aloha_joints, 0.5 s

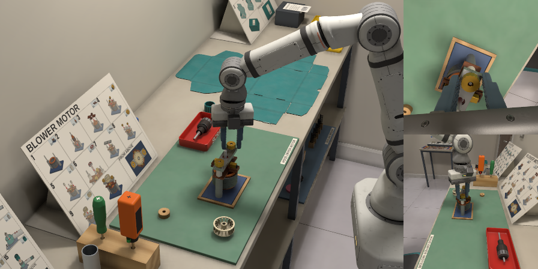R joints 0 14 105 0 60 76, 537 -4 138, 0 0 -100, -97 -23 0, 32. Torso joints 344. Camera 421 1345 1067, 12 -82 -55, -99 -14 0
[0.009, 0.252, 1.837, -0.002, 1.052, 1.334, 0.29, 0.344]

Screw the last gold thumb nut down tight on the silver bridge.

[0.009, 0.252, 1.837, 0.001, 1.051, 0.213, 0.29, 0.344]
